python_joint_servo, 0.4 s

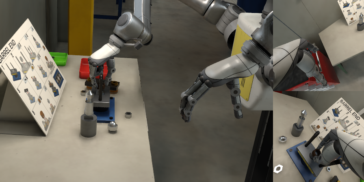R joints 107 52 -108 122 55 -50 90, 624 -38 111, 0 0 -100, 94 35 0, 11, tips 15 31 134, 17 70 135, 7 48 72, -11 45 63. L joints -8 88 54 123 95 -98 30, 417 531 319, 0 0 -100, -100 0 0, 104, tips 9 10 133, 25 -112 135, 7 -113 135, -11 -113 131. Torso joints 589. Base. Camera 725 1292 750, -16 -88 -44, -99 13 8
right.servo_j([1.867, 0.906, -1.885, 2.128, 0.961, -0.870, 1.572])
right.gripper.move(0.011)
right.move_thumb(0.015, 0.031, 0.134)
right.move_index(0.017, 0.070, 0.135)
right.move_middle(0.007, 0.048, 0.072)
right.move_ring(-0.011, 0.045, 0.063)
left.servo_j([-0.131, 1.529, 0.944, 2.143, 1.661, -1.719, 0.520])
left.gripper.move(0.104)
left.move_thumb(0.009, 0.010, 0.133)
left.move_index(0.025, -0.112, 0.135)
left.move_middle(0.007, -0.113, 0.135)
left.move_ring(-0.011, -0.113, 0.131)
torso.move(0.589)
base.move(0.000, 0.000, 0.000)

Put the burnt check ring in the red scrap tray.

right.servo_j([2.047, 1.009, -1.866, 2.140, 1.236, -0.864, 1.399])
right.gripper.move(0.000)
right.move_thumb(0.016, 0.045, 0.130)
right.move_index(0.019, 0.056, 0.131)
right.move_middle(0.007, 0.049, 0.068)
right.move_ring(-0.011, 0.046, 0.060)
left.servo_j([-0.131, 1.529, 0.944, 2.144, 1.661, -1.718, 0.521])
